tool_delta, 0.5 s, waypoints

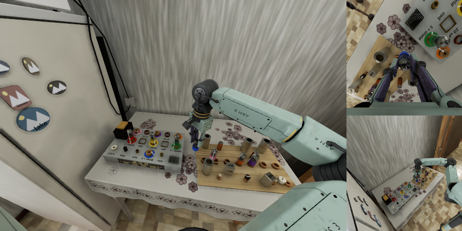R 110 405 370, 0 100 0, -53 0 84, 27. Base. Head 24 35. Camera 567, 0 58 82, 100 0 0

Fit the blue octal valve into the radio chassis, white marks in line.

R636594473500500502490 B500500500
